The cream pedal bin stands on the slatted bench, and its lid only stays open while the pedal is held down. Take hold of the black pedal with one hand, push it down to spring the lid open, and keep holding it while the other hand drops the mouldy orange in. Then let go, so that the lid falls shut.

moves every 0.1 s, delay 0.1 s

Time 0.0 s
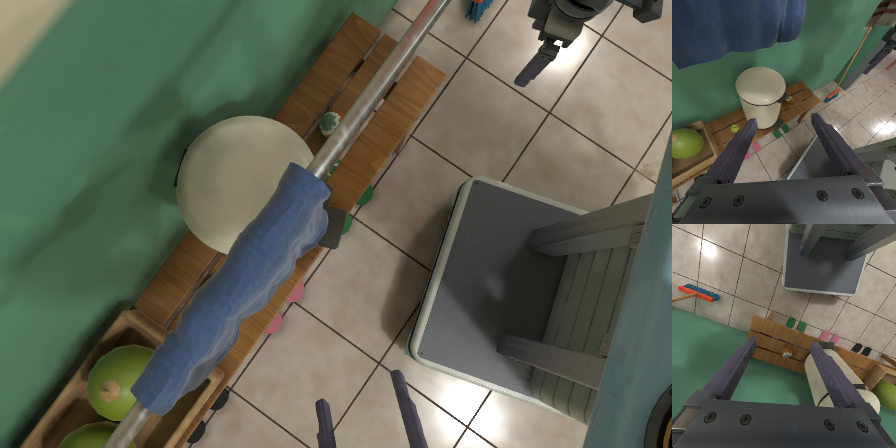C583 R570685333500600500467500406080e542558357 L506653219483564575589478539080e515539170

hold
R501501502498500501500 L500502501499502501500
R502502504496501503500 L501505501498505501500
R505503509493502507500 L502509504496510503500
R508503512491502510500 L503511508495515504500
R513502516491502515500 L504512513493520506500
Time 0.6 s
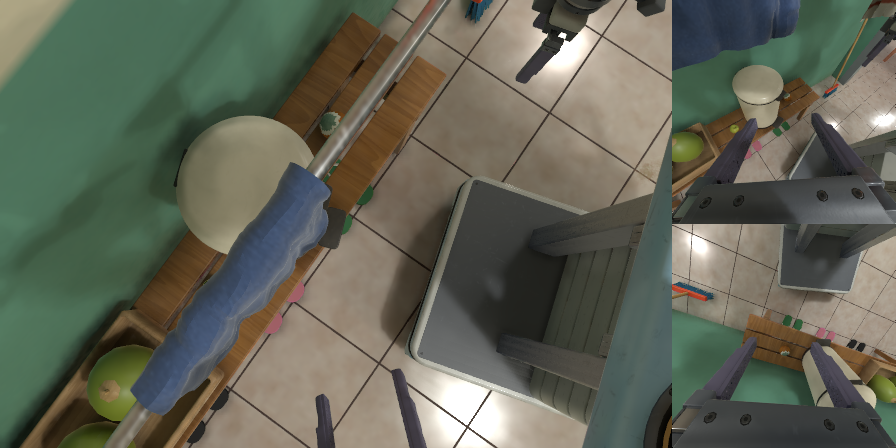C583 R571686335493600493466491406080e554559368 L506656221489566574593482530080e513540173

R517501520492502520500 L505510516492523507500
R518499521495503523500 L505508517491526509500
R506495518500505525500 L505507518491529510500
R488492512504506526500 L505507519490532511500
R469489505506506525500 L505506519490534512500
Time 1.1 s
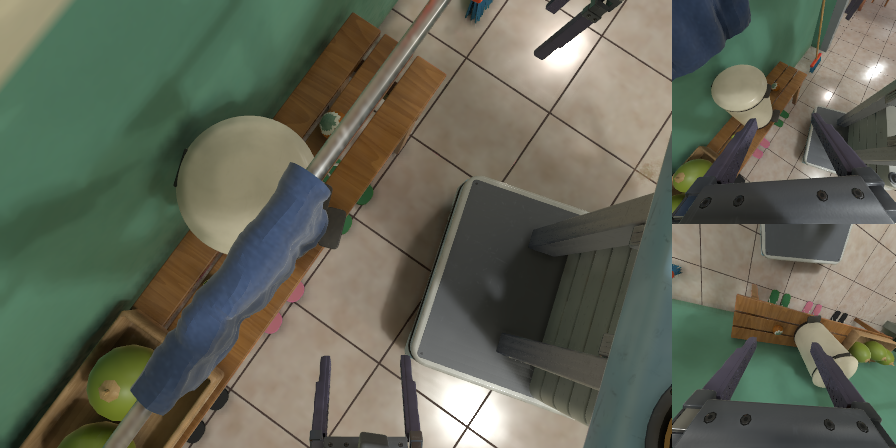C583 R575685343461591489467475409080e597563385 L508660228508575565600496493080e505538187

R461488502507506523500 L504504518491533512500
R467487503507505521500 L504503515492528510500
R478487505506504519500 L502503511494523508500
R486489506503502515500 L503501508495518507500
R489493502501501510500 L502501506497514505500
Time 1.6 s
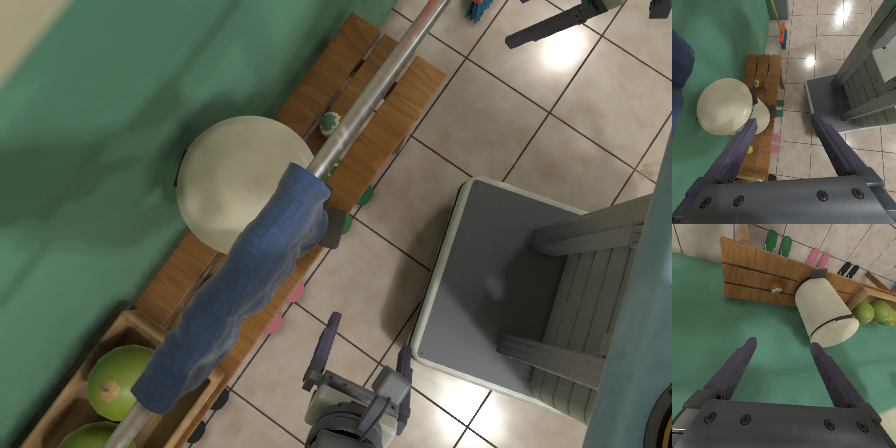C583 R563680345435576500469473409080e606572386 L510661234520584550588507453080e503534204

R492497499 L501501504498508503500
hold
hold
R500500500
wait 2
R500502500 L500502500
R500507500e500507500 L500507500e500507500
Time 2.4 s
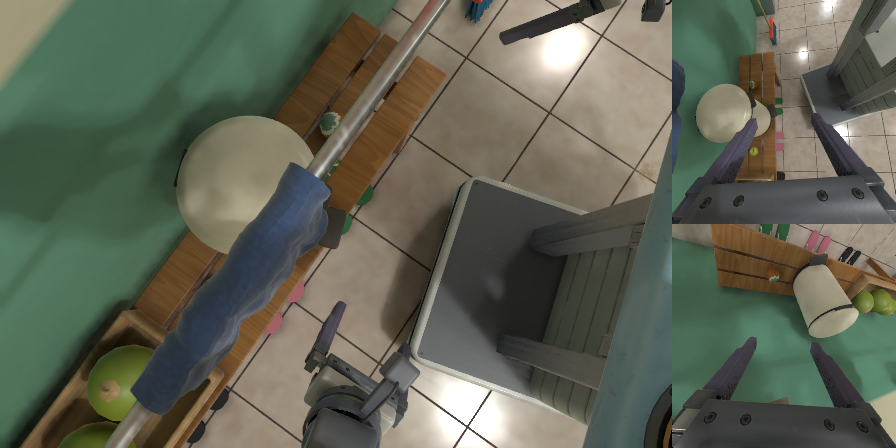C583 R561679345431573500470472409080e606573386 L510661235521586547584508447080e503534206

R500513500e500514500 L500513500e500513500
R500519500e501520500 L500519500e501519500
R500524500e501524500 L500524500e500523500
R500529500e500530500 L500529500e498529500
R500531500e500532500 L500531500e497531500
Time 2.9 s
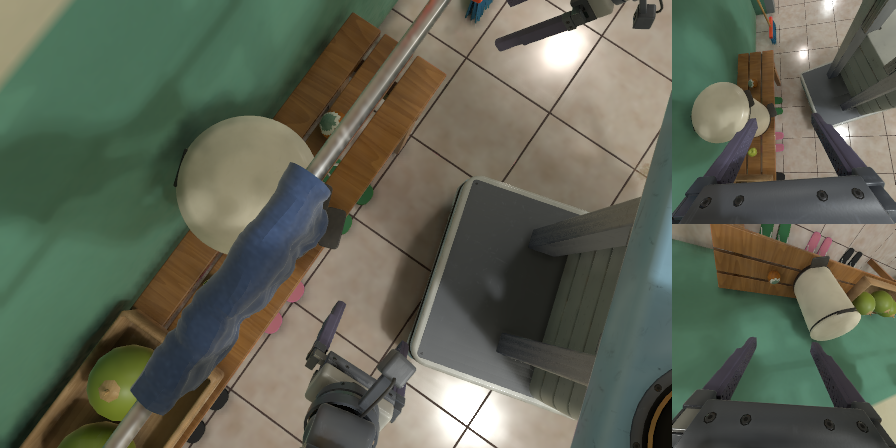C583 R561687345431573500470472409080e606582386 L510669235521586547584508447080e502542206

R500529500e500529500 L500529500e498528500
R500526500e500527500 L500526499e499526500
R500524500e500524500 L500524499e500524500
R500524500e500525500 L500524500e500524500
R500524500e500524500 L500524500e500524501
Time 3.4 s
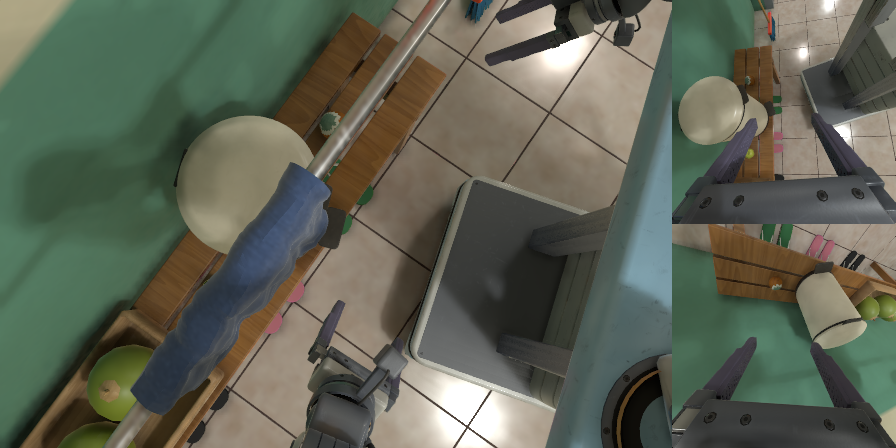C583 R560699345431573500470472409080e606594387 L510681235521586547584508447080e502554206

R500524500e500524500 L500524500e501524501
R500524500e500525500 L500525500e501525501
R500526500e500526500 L500526500e501526500
R500527500e501527500 L500527500e500527500
R500527500e501528500 L500527500e500527500
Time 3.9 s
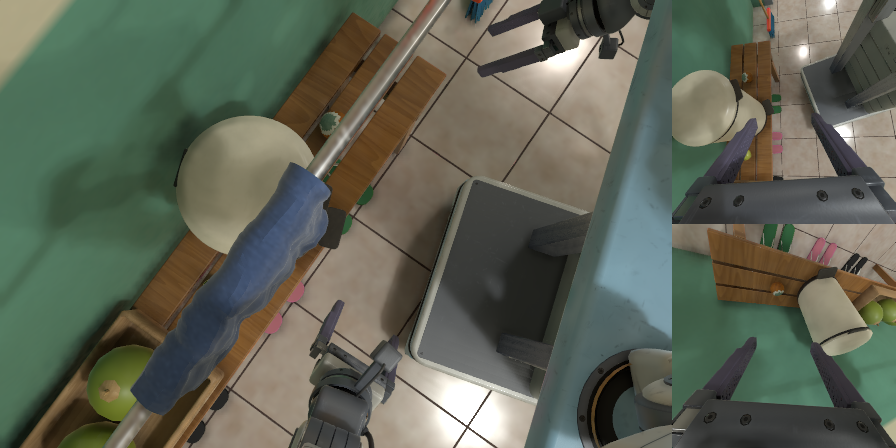C583 R560710345431573500470472409080e606605386 L510692235521586547584508447080e502565206

R500527500e501527500 L500527500e500526500
R500526500e500527500 L500526500e500526501
R500526500e500526500 L500525500e500525501
R500524500e500525500 L500524500e500524500
R500525500e500525500 L500525500e500525500
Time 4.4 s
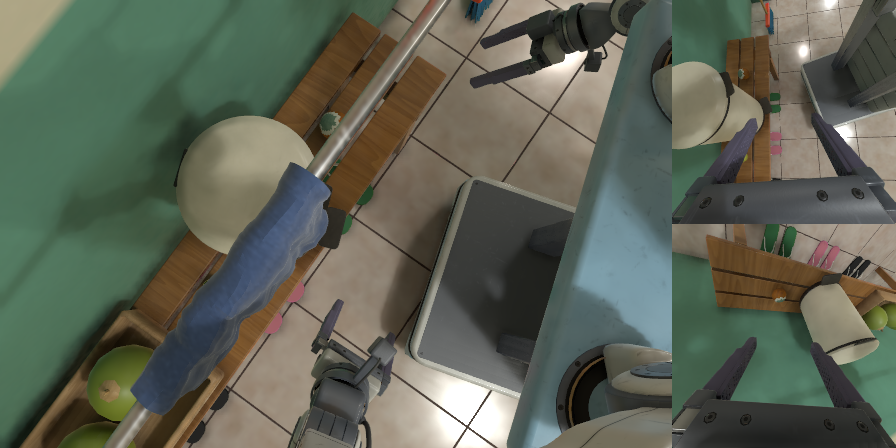C583 R560722345431573500470472409080e606616386 L510704235521586547584508447080e502577206

R500526500e500526500 L500526500e500526500
R500526500e500526500 L500526500e500526500
R500525500e501525500 L500525500e501525500
R500522500e501523500 L500523500e502523501
R500519500e501519500 L500519500e504519501
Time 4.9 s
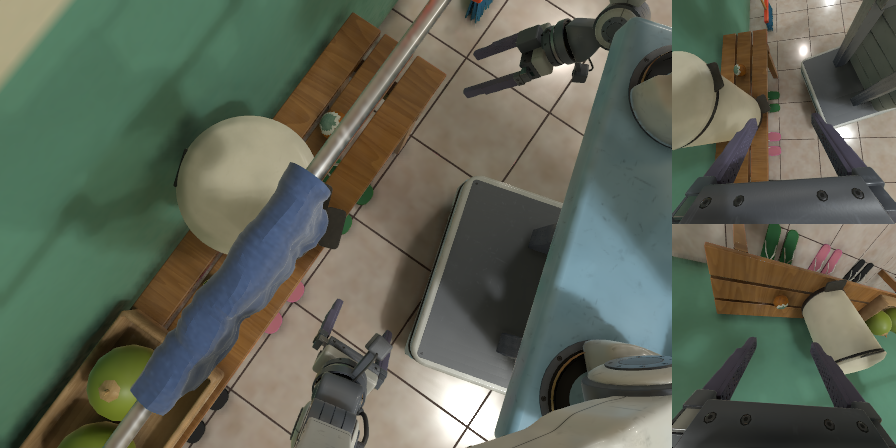C583 R560733345431573500470472409080e606627386 L510715235521586547584508447080e502588206

R500514500 L500514500e503514501
hold
hold
hold
hold
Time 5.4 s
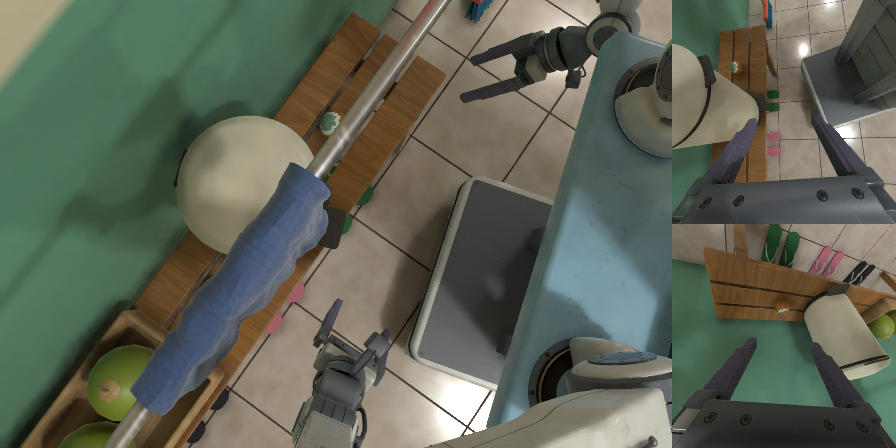C583 R560737345432573500470472409080e606631386 L510719235521586547584508447080e503591206

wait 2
R500501500 L500501500
R500504500e501505500 L500504500e500504500
R500509500e501510500 L500509500e500509500
R500515500e501515500 L500515500e500515500
R500520500e501520500 L500520500e500520500
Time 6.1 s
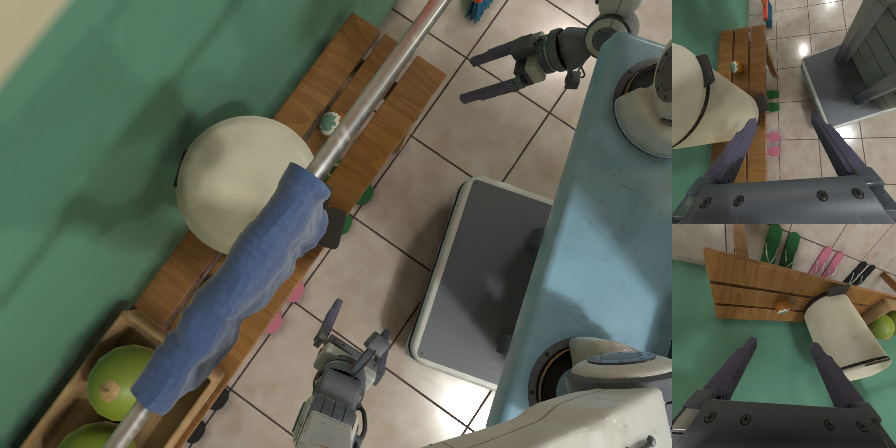C583 R560739345431573500470472409080e606633386 L510721235521586547584508447080e503594206

R500525500e501526500 L500525500e499525500
R500530500e500531500 L500530500e497530500
R500530500e500531500 L500531500e497530500
R500528500e500529500 L500529500e499528500
R500528500e500528500 L500528499e500527500
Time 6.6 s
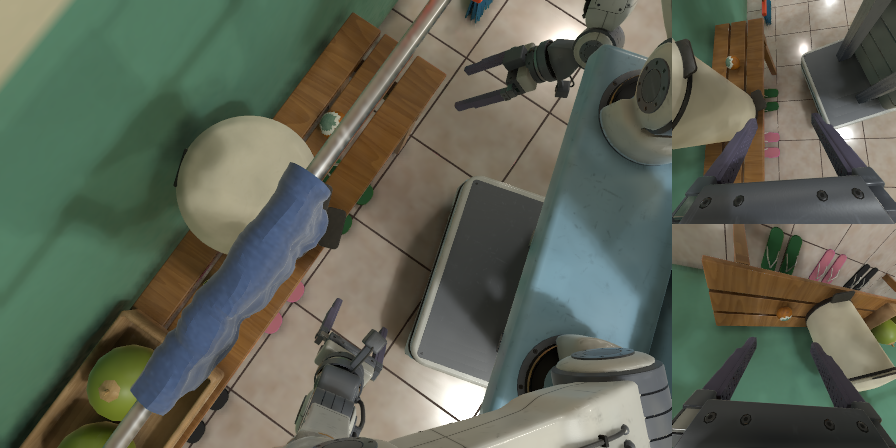C583 R560751345431573500470472409080e606646386 L510733235521586547584508447080e502606206

R500527500e500528500 L500527499e501526500
R500529500e500530500 L500528500e500528500
R500527500e500527500 L500527500e500526501
R500527500e500527500 L500527500e500527501
R500526500e500527500 L500527500e500527500
